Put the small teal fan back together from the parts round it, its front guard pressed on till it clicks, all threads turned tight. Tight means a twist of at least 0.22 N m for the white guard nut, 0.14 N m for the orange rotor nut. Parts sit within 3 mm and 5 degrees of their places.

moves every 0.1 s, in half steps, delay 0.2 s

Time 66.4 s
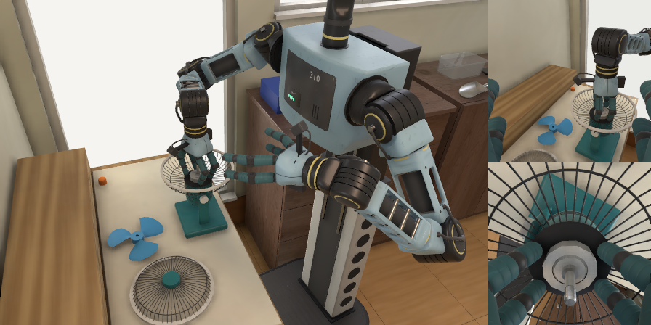C536 R470674473500600500426500567045t519470630i519531630m481530631r481469631e463636547 L505615414422515561562504578112t519566631i519434631m481434631r481566631e604656397

R502454501500476500500e477456498
R498434499499466502500e470434495
R480422490496464505500e466418494
R458420476493468508500t500503500i500496500m500497500r500504501e470424489
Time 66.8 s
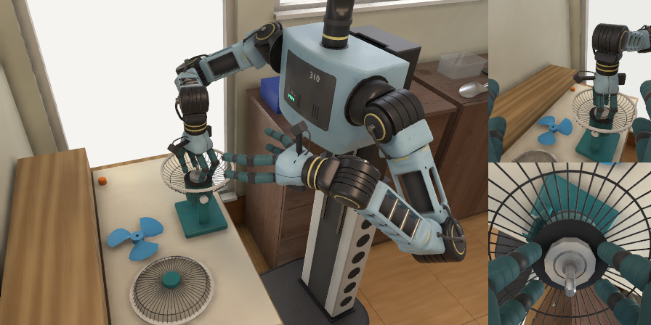C536 R470672473500600500423500564045t518470631i519531631m481530631r481469631e461633547 L505615414422515561562504578112t519566631i519434631m481434631r481566631e604656397

R428428458486478514500t500504499i500494499m500495499r500505500
R403440444482488519500t500503500i500497500m500497500r500503500
R388452434479496522500t500505499i500493499m500493499r500507499
R381462431478500524500t500500501i500501500m500500501r500500501
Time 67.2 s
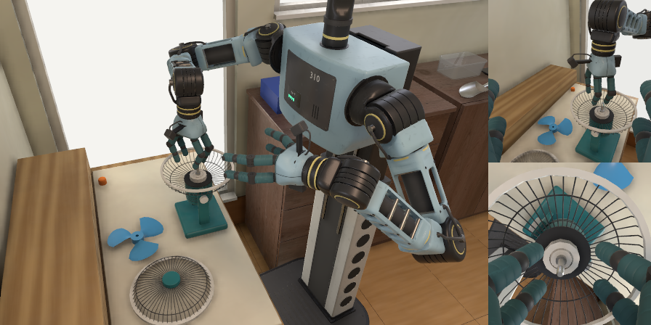C536 R464658470496600496411498546040t518472631i519528631m481528631r481472631e456620545 L505615414422515561562504578112t519566631i519434631m481434631r481566631e604656397

R381486431477500521500t500499500r500499500
R384516435478500519500e498500471
R403560446482500513500
R425598461486500508500
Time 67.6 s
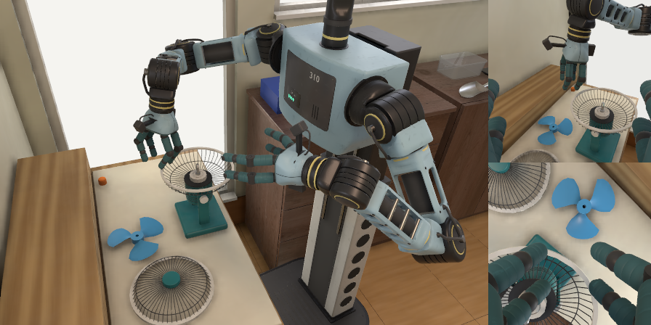C536 R444652457484598484411493545036t518474631i519526631m481526631r481474631e455617540 L505615414422515561562504578112t519566631i519434631m481434631r481566631e604656397

R452626475492500499500
R471642487495500496500
R486648492498500493500
R491648496501500492500
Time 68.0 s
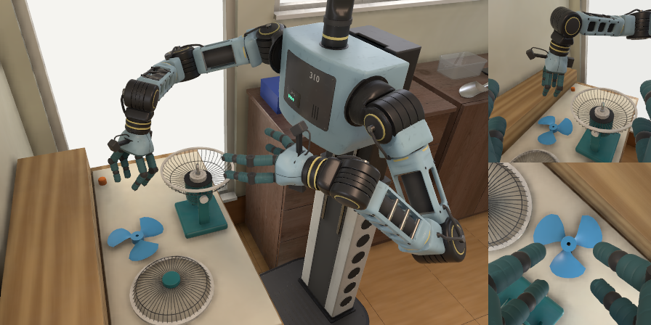C536 R430665449481595477411493546038t518473631i519527631m481527631r481473631e456622536 L505615414422515561562504578112t519566631i519434631m481434631r481566631e604656397

R494632498501500492500e519544477
R496614500500500494500e517534478
R497584501500500496500
R499558502
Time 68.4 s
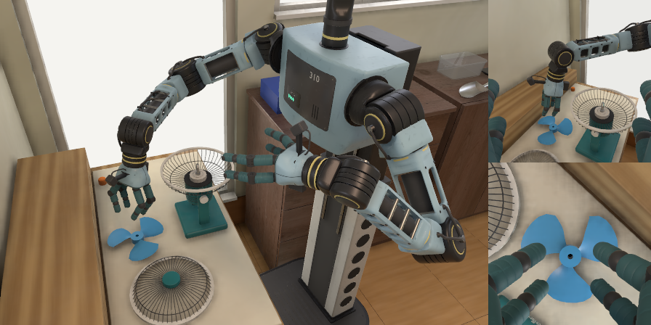C536 R427686447485596477411497545038t518473631i519527631m481527631r481473631e459631533 L505615414422515561562504578112t519566631i519434631m481434631r481566631e604656397

R501532503
hold
hold
hold
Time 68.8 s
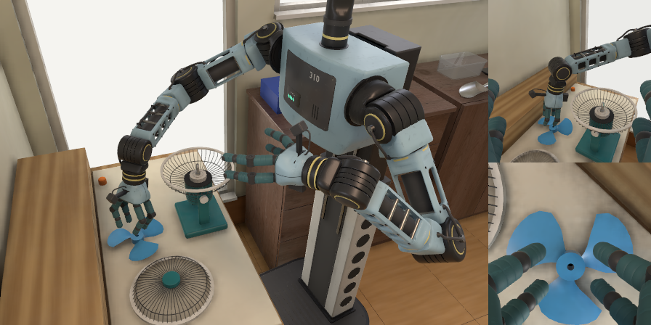C536 R426700447488597477411500545038t518473631i519527631m481527631r481473631e461634530 L505615414422515561562504578112t519566631i519434631m481434631r481566631e604656397

hold
R499508502
R500520500
R498538499
R498548499
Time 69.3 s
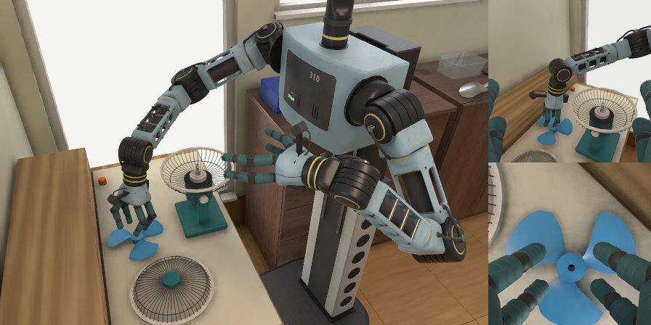C536 R427701447488597477411500545038t518473631i519527631m481527631r481473631e461634530 L505615414422515561562504578112t519566631i519434631m481434631r481566631e604656397

R497548501
R500538500
R501522503
hold
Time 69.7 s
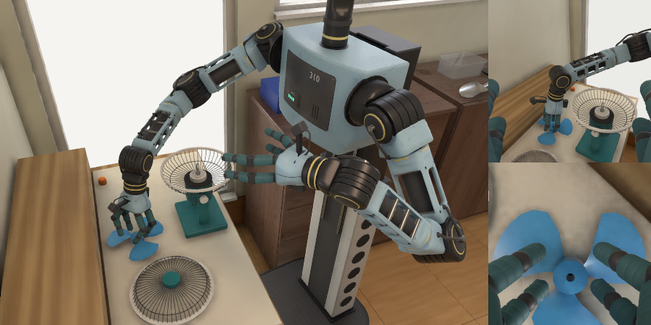C536 R426709447488597477411500545038t518473631i519527631m481527631r481473631e463637528 L505615414422515561562504578112t519566631i519434631m481434631r481566631e604656397

hold
Rt500505500i500495500m500494499r500504500
hold
Rm500494500r500504500
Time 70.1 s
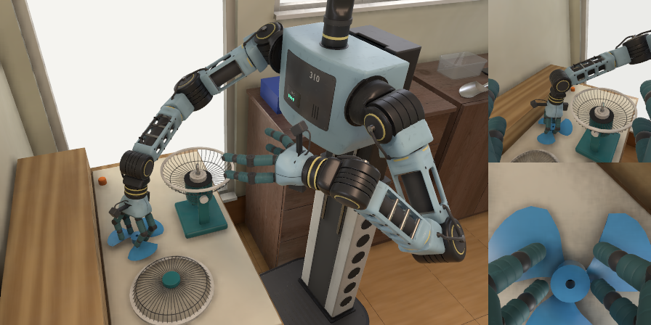C536 R426711447488597477411500545038t518473631i519527631m481527631r481473631e463638527 L505615414422515561562505578112t519566631i519434631m481434631r481566631e604656397

Rt500504500i500495500m500496500r500504500
Rt500502499i500496499m500496499r500504499
Rt500505498i500492497m500490497r500510497
Rt500508497i500487495m500484494r500516495
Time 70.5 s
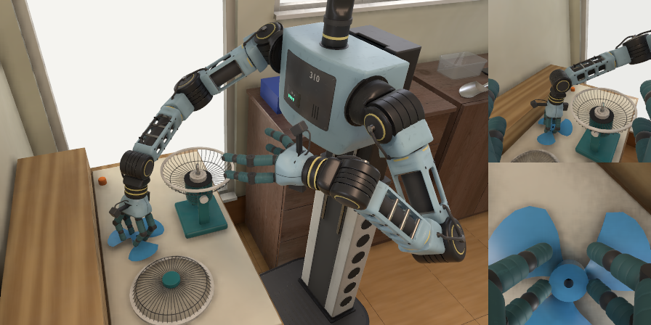C536 R426711447488597477411500545026t518479631i519521631m481523631r481476631e463638527 L505615414422515561562504578112t519566631i519434631m481434631r481566631e604656397

Ri500488496r500516495
Rm500485495
Ri500497499
Rt500498501i500503501m500489497r500511497
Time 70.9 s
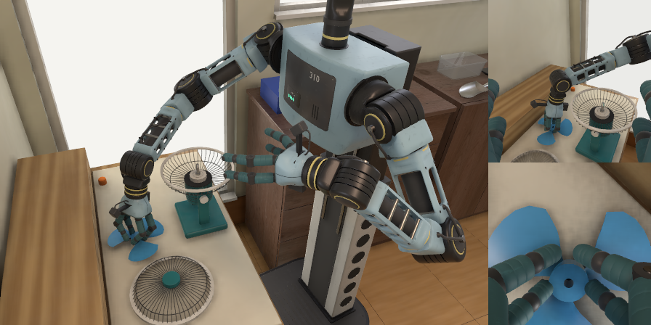C536 R426712447488597477411500545006t518487628i519509627m481521630r481477631e463638527 L505615414422515561562504578112t519566631i519434631m481434631r481566631e604656397

R501490503t500499501i500502501m500487496r500514496
R501478503t501500500i500500501m500486495r500515495
R500458500t500501499i500498499m500485495
R502440501i500498499
R502428501
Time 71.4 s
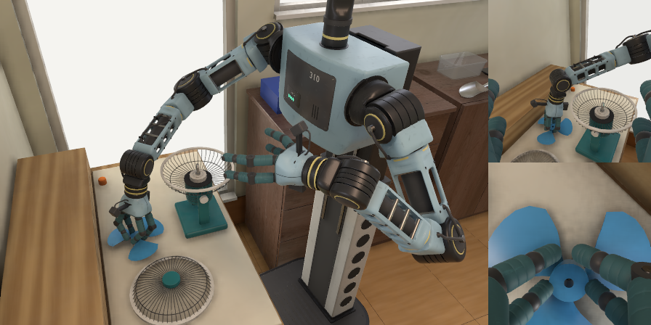C536 R426710447488597477411500545007t519486628i519509627m481521631r481477631e463638527 L505615414422515561562504578112t519566631i519434631m481434631r481566631e604656397

R501424503e482470513
R501438503
R499456502
R502478501
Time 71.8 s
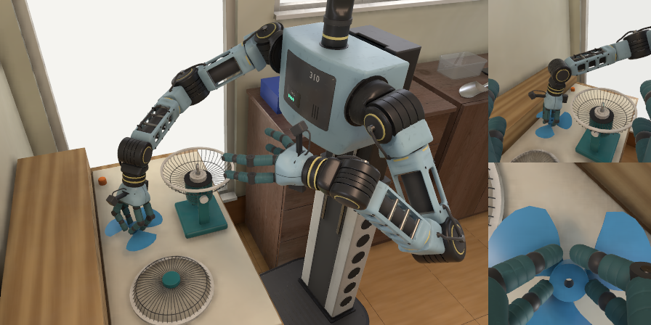C536 R426700447488596477411500545004t518487628i519508626m481521631r481478630e461634530 L505615414422515561562504578112t519566631i519434631m481434631r481566631e604656397

hold
hold
R501498503
R501498503
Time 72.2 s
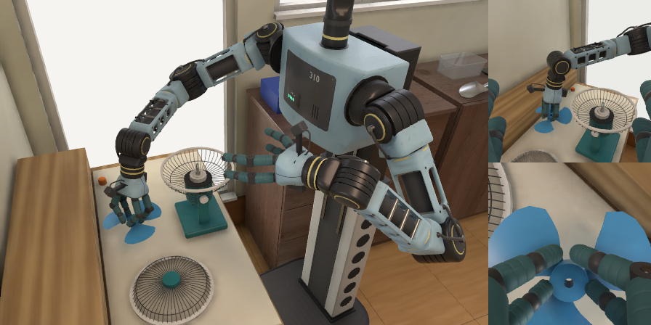C536 R426694447488597477411500545004t518487627i519508626m481521631r481478630e460632531 L505615414422515561562504578112t519566631i519434631m481434631r481566631e604656397

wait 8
R500488500498498499500
R498474499
R494448498
R493424497500498500500
R487396495500496500500
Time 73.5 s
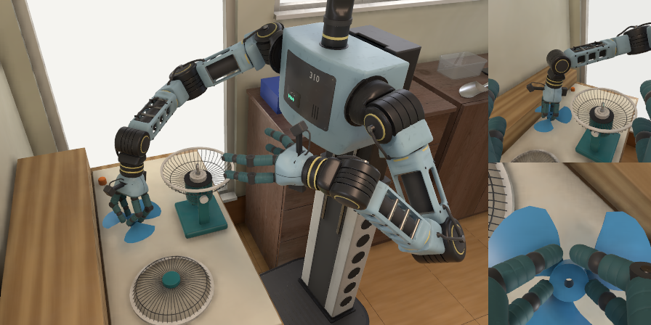C536 R426693446488596476410500545004t518487627i519508626m481521631r481478630e459631531 L505615414422515561562504578112t519566631i519434631m481434631r481566631e604656397

R486374492500494500500
R484358492500494500500e480436484
R488352493500494500500
R498352499500492500500
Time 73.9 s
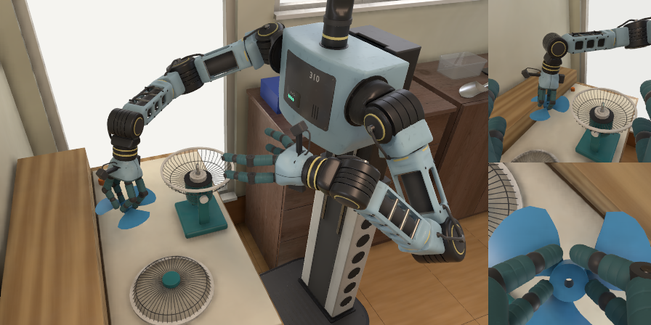C536 R424677445489596476410500543004t518487627i519508626m481521631r481478630e457626530 L505615414422515561562504578112t519566631i519434631m481434631r481566631e604656397

R515358510500492500500
R548382527500490500500
R579416545500490500500
R602462558500490500500
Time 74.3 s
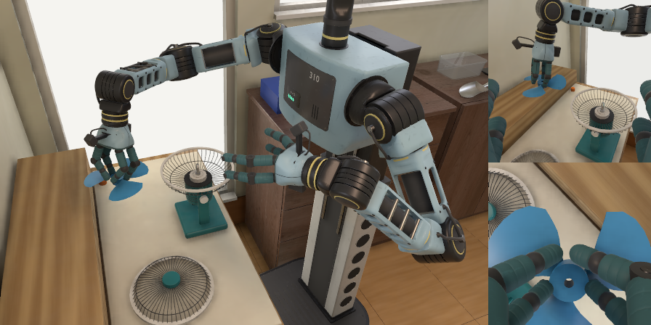C536 R423652445490596475408500539004t518487627i519508626m481521631r481478630e454615529 L505615414422515561562504578112t519566631i519434631m481434631r481566631e604656397

R612502566501492498500e505514577
R614532566501494498500
R613550564501494498500
R610556561501494498500
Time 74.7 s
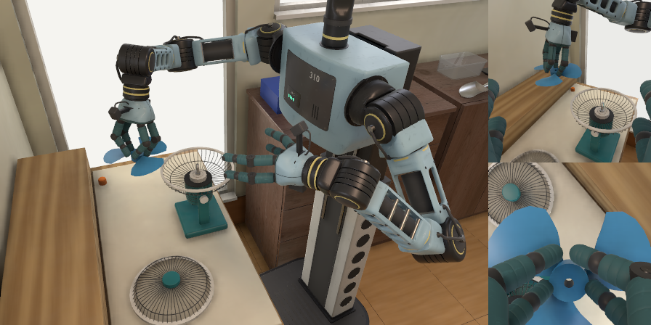C536 R437642453490596474406499534004t518487627i519508626m481521631r481478630e454614539 L505615414422515561563504578112t519566631i519434631m481434631r481566631e604656397

R608558558
R599554555501496496500
R589546548501496498500
R567536538501496498500
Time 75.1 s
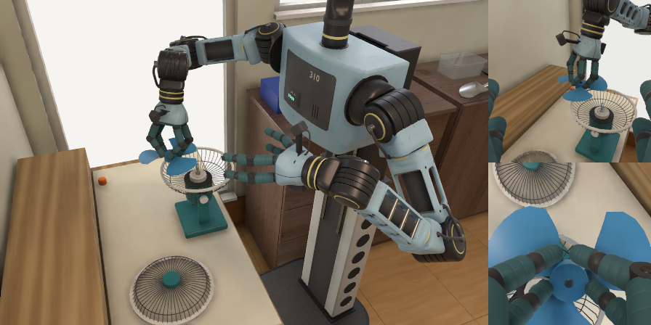C536 R455651463490596474405499531004t518487627i519508626m481521631r481478630e457619551 L505615414422515561563504578112t519566631i519434631m481434631r481566631e604656397

R546524526
R525514514
hold
hold
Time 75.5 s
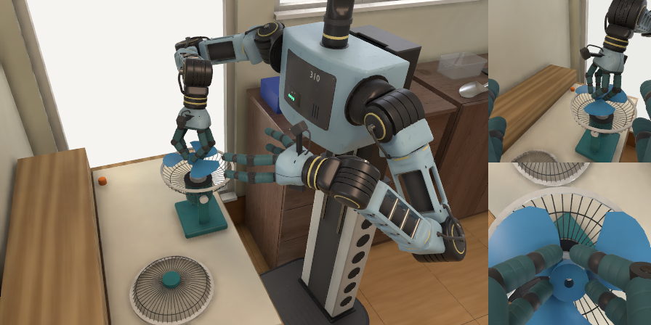C536 R468657470491596474404499529004t518487627i519508626m481521631r481478630e460621558 L505615414422515561563505578112t519566631i519434631m481434631r481566631e604656397

hold
hold
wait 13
R504506501
R504512501
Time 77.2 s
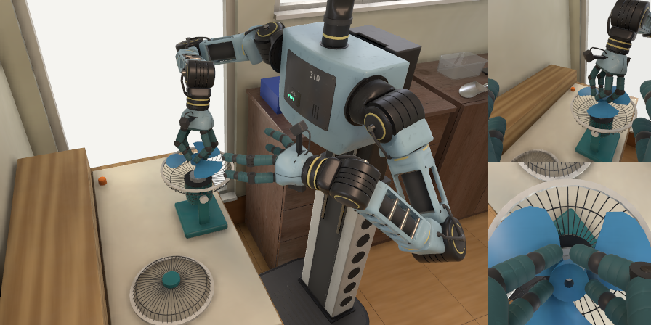C536 R469658471492596474404500529004t518487627i519508626m481521631r481478630e460622559 L505615414422515561562504578112t519566631i519434631m481434631r481566631e604656397

R506516502501500503500
R506516502504500506500
R506516500505500508500
R506514500505500510500
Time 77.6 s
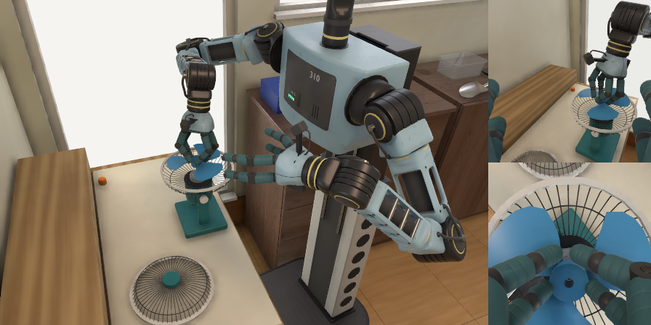C536 R469660471492596474404500529004t518487627i519508626m481521631r481478630e460622559 L505615414422515561562504578112t519566631i519434631m481434631r481566631e604656397

R506514500501500509500e498500495
R504512501498500506500
R504508501
hold
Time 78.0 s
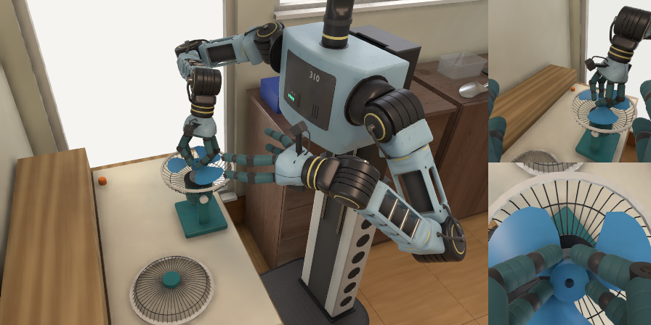C536 R470663471486596476405493529004t518487627i519508626m481521631r481478630e460623557 L505615414422515561562504578112t519566631i519434631m481434631r481566631e604656397

hold
hold
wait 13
R500504500500500496500
R499508502499502491500
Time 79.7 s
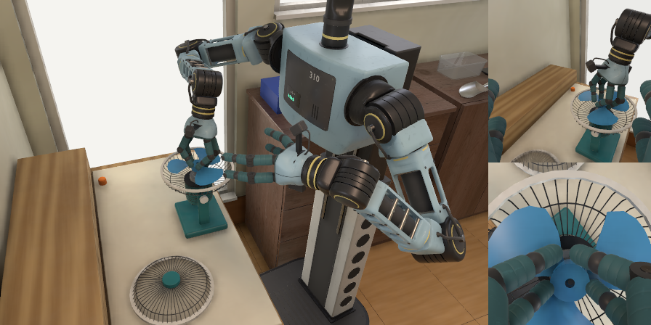C536 R470664471486596475405493529004t518487627i519508626m481522631r481478630e460623558 L505615414422515561562504578112t519566631i519434631m481434631r481566631e604656397

R499512502499502491500
R499514502
R501516503499500497500
R502516501i500501500m500485495r500514496
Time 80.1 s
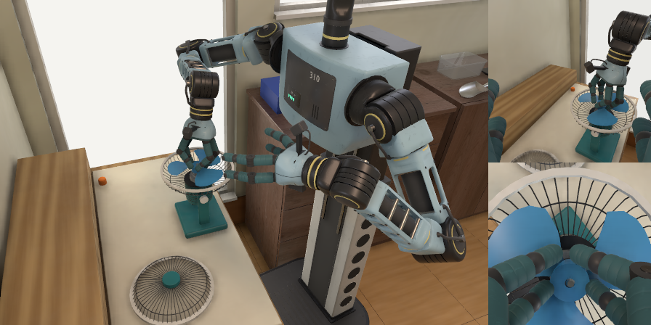C536 R469665471489596475405497530004t518487627i519508626m481522631r481478630e460623558 L505615414422515561562504578112t519566631i519434631m481434631r481566631e604656397

R502510501t500496502i500505502m500490497r500509498
Rt500489503i500514504m500500499r500500499
Rt500485503i500519504m500506500r500494500
Ri500516503m500507501r500493501
